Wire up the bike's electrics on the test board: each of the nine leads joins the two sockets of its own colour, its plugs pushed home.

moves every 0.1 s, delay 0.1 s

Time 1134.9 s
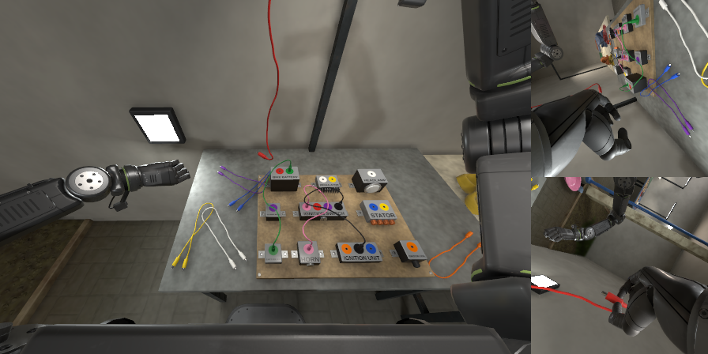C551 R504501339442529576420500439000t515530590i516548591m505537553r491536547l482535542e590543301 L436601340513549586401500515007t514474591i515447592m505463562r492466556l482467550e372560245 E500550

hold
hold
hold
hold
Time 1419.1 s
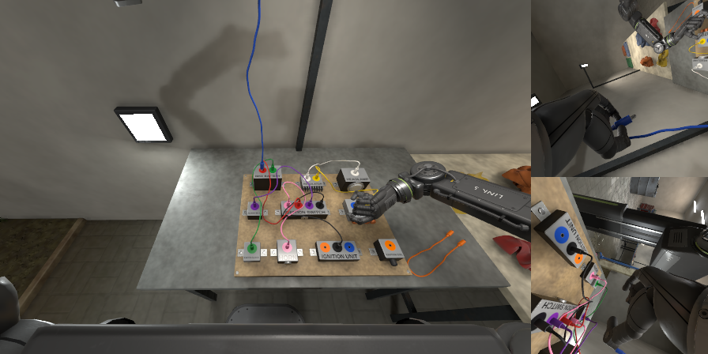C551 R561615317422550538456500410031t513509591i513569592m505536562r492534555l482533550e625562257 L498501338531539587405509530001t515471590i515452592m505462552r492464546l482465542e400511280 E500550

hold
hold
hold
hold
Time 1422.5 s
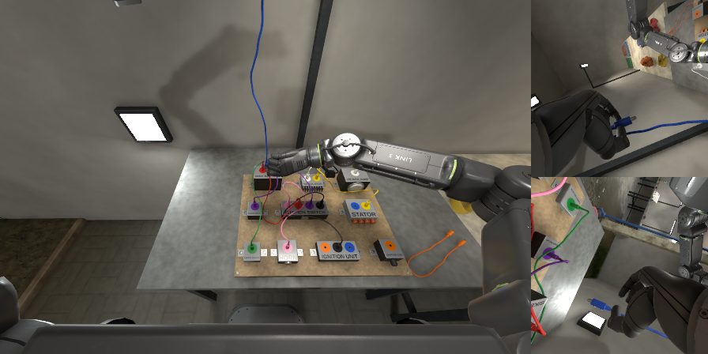C551 R505596342437543564428499430008t514525591i515554591m505536562r492534556l482533550e607563288 L498501338531539587405509530001t514471590i515452592m505462552r492464546l482465542e400511279 E500550

R498510503
R495514506502500500500
R493515509
R491512511502501500500
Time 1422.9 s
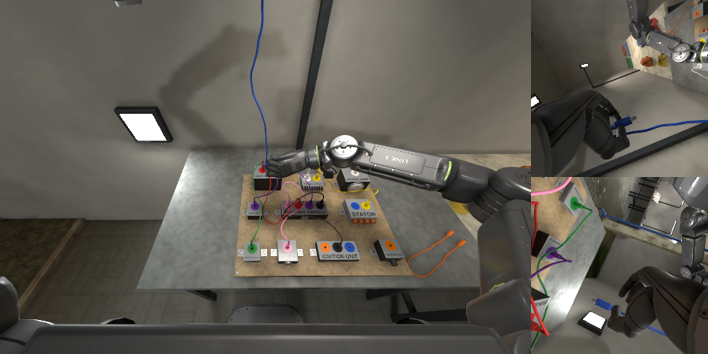C551 R504599343437543565429500430008t514525591i515554591m505536562r492534556l482533550e605566289 L498501338531539587405509530001t514471590i515452592m505462552r492464546l482465542e400511280 E500550

R490507510
R491502509
R492500506
R495499504
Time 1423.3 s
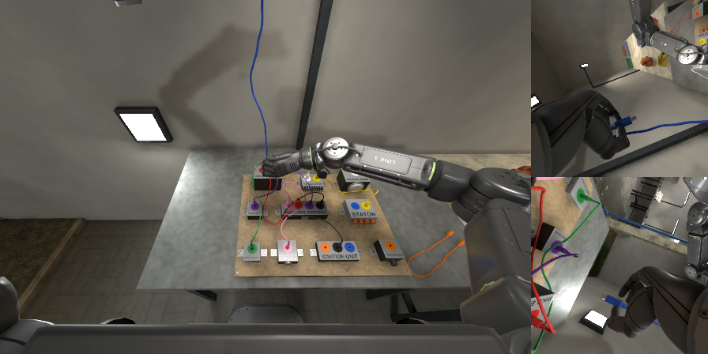C551 R501602347437542566428501431008t514525591i515554591m505536562r492534556l482533550e602568292 L498501338531539587405509530001t514471590i515452592m505462552r492464546l482465542e400511279 E500550

hold
hold
hold
Lt502492496
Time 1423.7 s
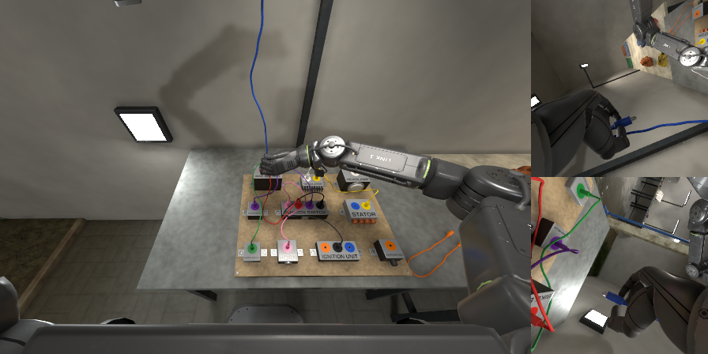C551 R500602348437542566428501431008t514525591i515554591m505536562r492534556l482533550e601568292 L498501338531539587405509530001t514471590i515452592m505462552r492464546l482465542e400511279 E500550

hold
Rt500506500i500495501
hold
Ri500495500
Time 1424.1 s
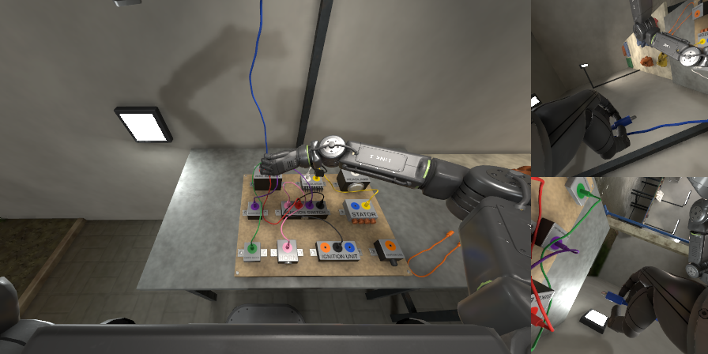C551 R500602348437542566428501431004t514527591i515552592m505536562r492534556l482533550e601568292 L498501338531539587405509530001t515471590i515452592m505462552r492464546l482465542e400511279 E500550

Rt500498499i500499499
Rt501504497i501493496m500500499r500500499l500500499
Rt502511493i503488492m500500497r500500497l501500498
Rt502516491i503485490
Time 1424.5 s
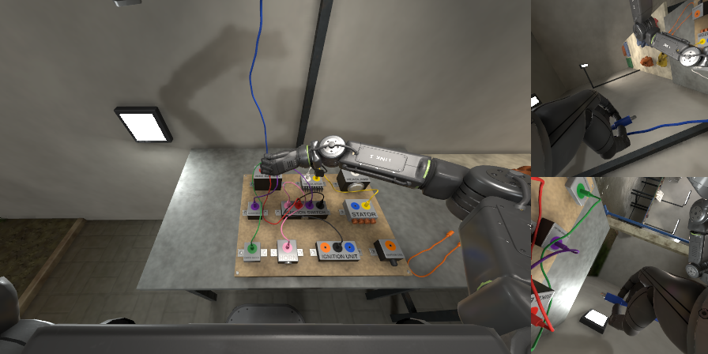C551 R500602348437542566428501431002t514528590i515549591m505536562r492534555l482533550e601568292 L498501338531539587405509530001t515471590i515452592m505462552r492464546l482465542e400511279 E500550

Ri502485491m500500497l501500498
Rt503515492m500500497r500500498l501500498
Rr500500498
Rm500500497r500500498l500500498
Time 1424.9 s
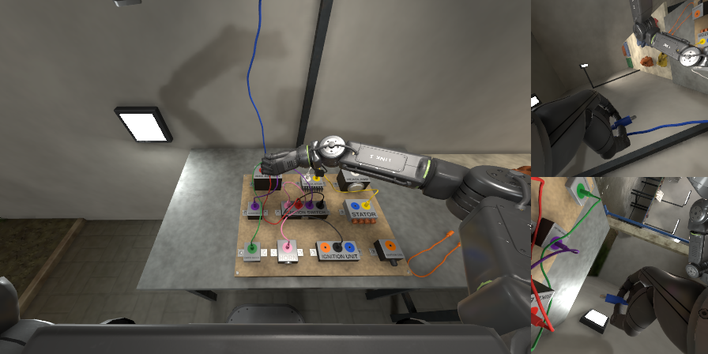C551 R500602348437542566428501431000t513530590i516547590m505536558r492534552l483533547e601568292 L498501338531539587405509530001t515471590i515452592m505462552r492464546l482465542e400511279 E500550

Rr500500498l500500498
hold
Rm500500498r500500498l500501498
R500497498 L496500501
R500495498 L488503504
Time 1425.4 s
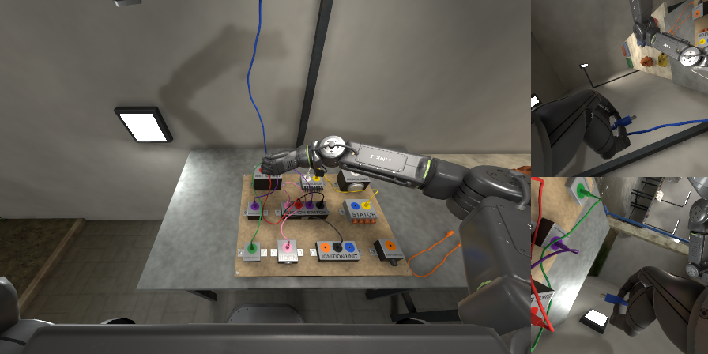C551 R500602348437542566428501431000t513529590i516547591m505536555r492533550l482533544e601568292 L498501338531539587405509530001t515471590i515452592m505462552r492464546l482465542e400511279 E500550

R500492499m500501499r500501498l500501499 L474507511
R500488499 L458511518
R499486499 L449513522
R499485499 L448514522
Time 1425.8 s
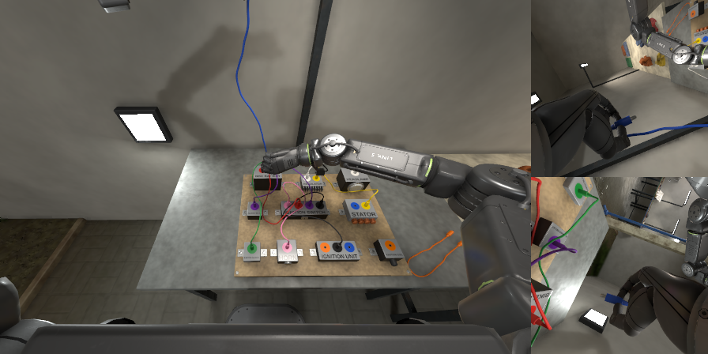C551 R500599348437542566428501431000t513529590i516547591m505537553r492534548l482534543e601566292 L489504342531539587405509530001t515471590i515452592m505462552r492464546l482465542e394518279 E500550

R499488498m500501499r499501499l500501500 L459511517
L476506509
L491502503
hold
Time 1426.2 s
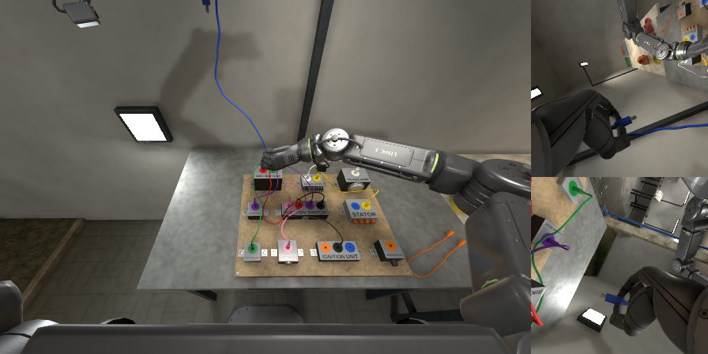C551 R500596348437542566428501431001t513529590i516547591m505538552r491535547l482535543e603564292 L477507348531539586405509530001t515471590i515452592m505462552r492464546l482465542e391524278 E500550

R501499499
hold
Lt500493497
hold
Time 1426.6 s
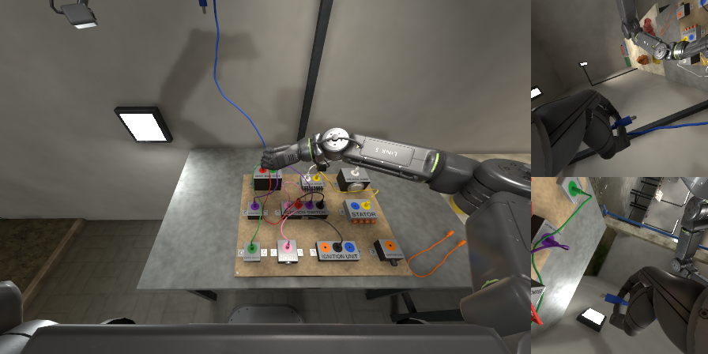C551 R500595348437542566428501431001t513529590i516547591m505538552r491535547l482535543e602564292 L477507348531539586405509530001t515471590i515452592m505462552r492464546l482465542e390524278 E500550

L501499498
hold
hold
hold
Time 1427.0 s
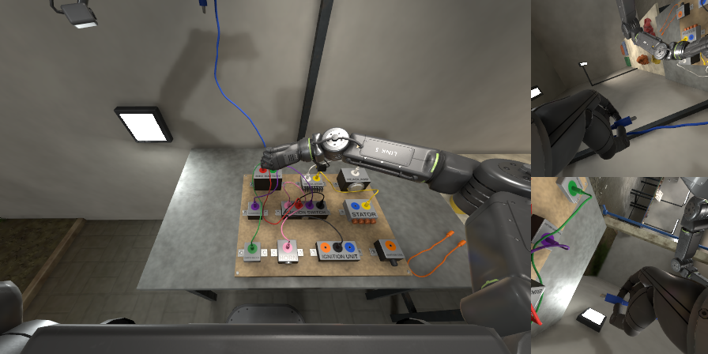C551 R500595348437542566428501431001t513529590i516547591m505538552r491535547l482535543e602564292 L477507348531539587405509530001t514471590i515452592m505462552r492464546l482465542e390524278 E500550

hold
hold
B498496500
B496489500
B493480500
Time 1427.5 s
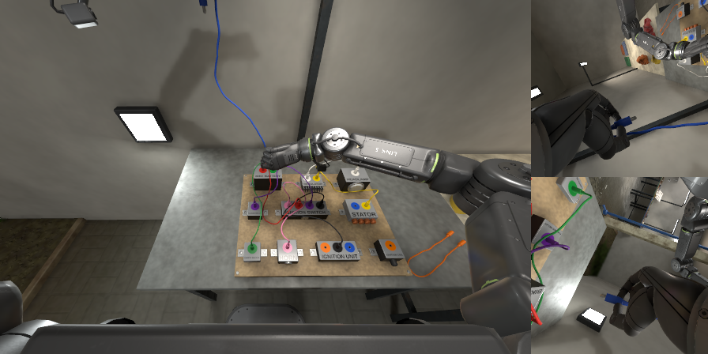C551 R500596348437542566428501431001t513529590i516547591m505538552r491535547l482535543e604564292 L477507348531539586405509530001t514471590i515452592m505462552r492464546l482465542e392524277 E500550

B489472500
B486464500
B483457500
B481451501
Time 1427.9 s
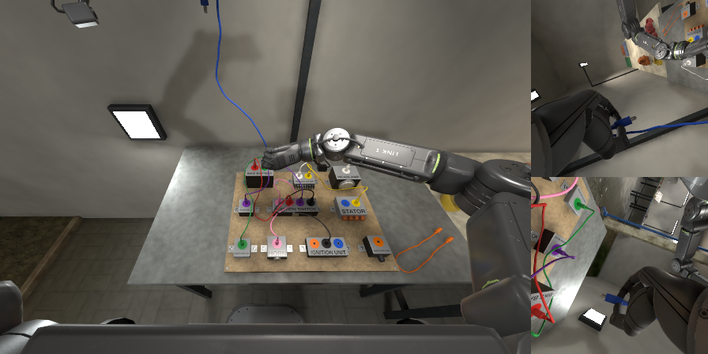C551 R500595348437542566428501431001t513529590i516547591m505538552r491535547l482535543e606564291 L478507348531539586405509530001t514471590i515452592m505462552r492464546l482465542e394524277 E500550

B479446501
B478442501
B476438500
B475435500
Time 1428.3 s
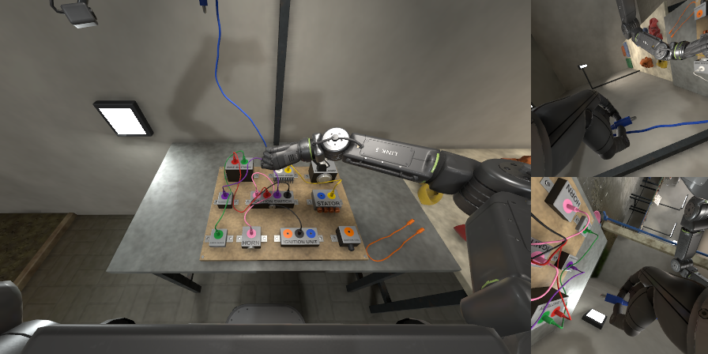C551 R500595348437542566428501431001t513529590i516547591m505538552r491535547l482535543e606564291 L477507348531539586405509530001t514471590i515452592m505462552r492464546l482465542e394524276 E500550

B474433500
B474432500
B474432500
B474434501
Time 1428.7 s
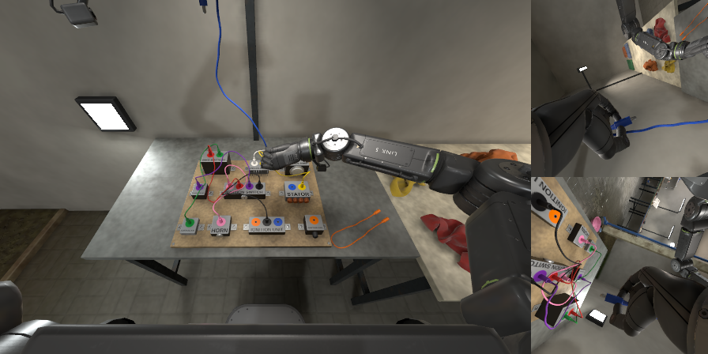C551 R500595348437542566428501431001t513529590i516547591m505538552r491535547l482535543e606564291 L477507348531539587405509530001t514471590i515452592m505462552r492464546l482465542e394524276 E500550

B475437501
B477441500
B479445500
B481450500
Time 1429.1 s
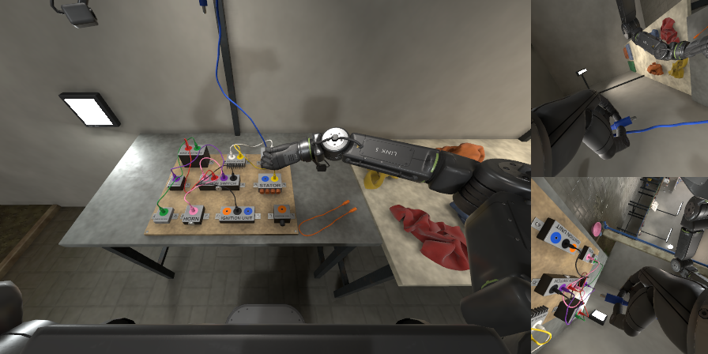C551 R500595348437542566428501431001t513529590i516547591m505538552r491535547l482535543e604564292 L477507348531539587405508530001t514471590i515452592m505462552r492464546l482465542e393524277 E500550

B483456501
B486463500
B488470500
B491478500
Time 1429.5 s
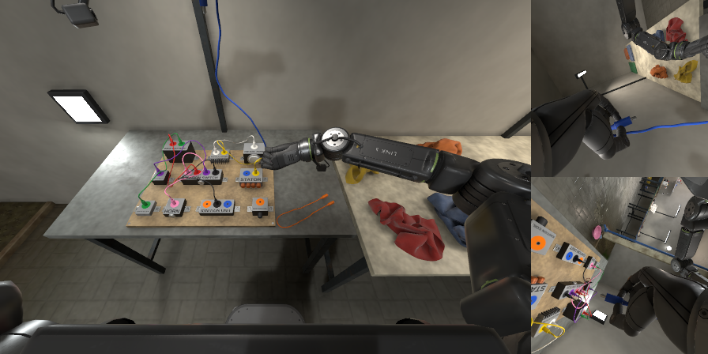C551 R500595348437542566428501431001t513529590i516547591m505538552r491535547l482535543e602564292 L477507348531539587405508530001t514471590i515452592m505462552r492464546l482465542e391524278 E500550

B495486501
hold
hold
hold
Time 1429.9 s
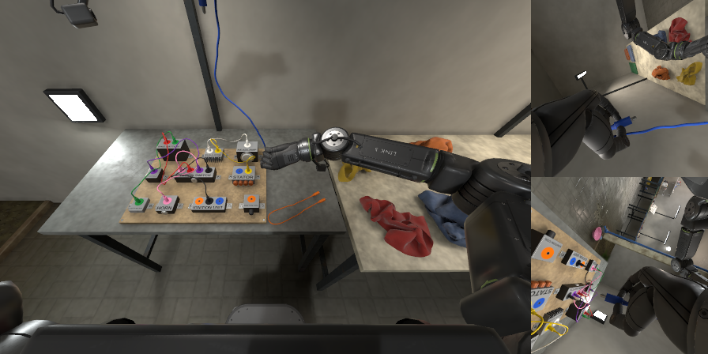C551 R499595348437542566428501431001t513529590i516547591m505538552r491535547l482535543e601564293 L477507348531539587405508530001t514471590i515452592m505462552r492464546l482465542e389524278 E500550

hold
hold
hold
hold
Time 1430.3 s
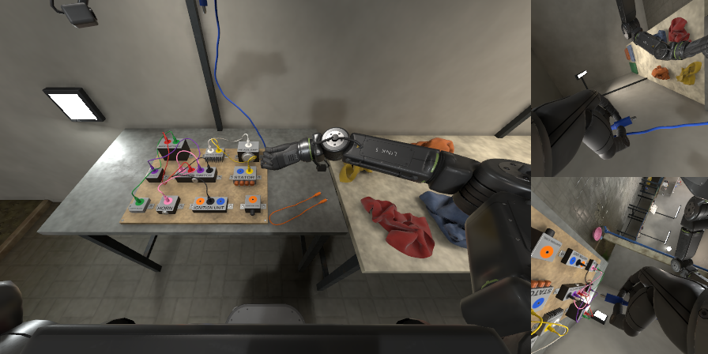C551 R500595348437542566428501431001t513529590i516547591m505538552r491535547l482535543e602564292 L477507348531539587405509530001t514471590i515452592m505462552r492464546l482465542e391524278 E500550

hold
hold
hold
hold
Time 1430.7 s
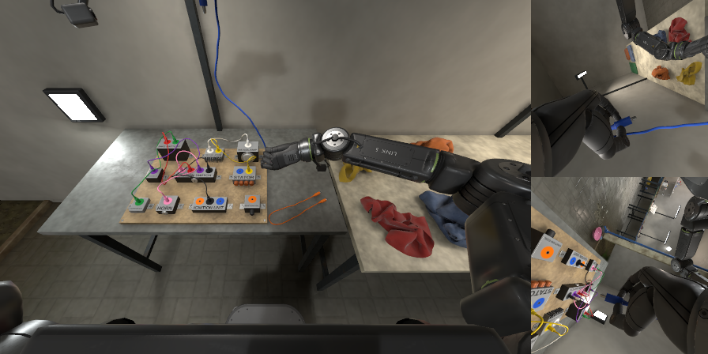C551 R500595348437542566428501431001t513529590i516547591m505538552r491535547l482535543e602564292 L477507348531539586405509530001t514471590i515452592m505462552r492464546l482465542e390524278 E500550

hold
L492500501
L482501504
L468504509
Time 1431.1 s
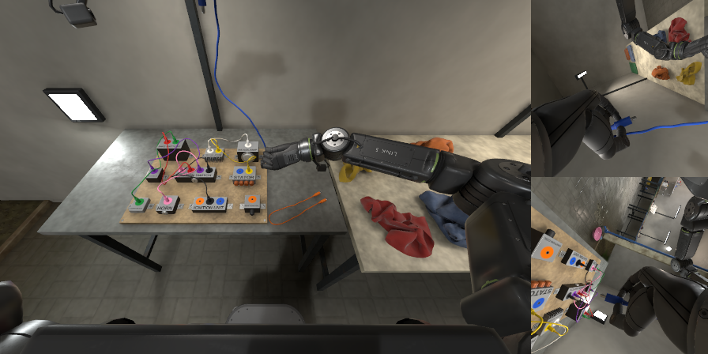C551 R500595348437542566428501431001t513529590i516547591m505538552r491535547l482535543e602564292 L475507349531539587405509530001t514471590i515452592m505462552r492464546l482465542e389525277 E500550

L459508513500501500500
L456521518499502500500
R501499499 L459535522499503501500
R506497501499502501500 L470550524499503501500
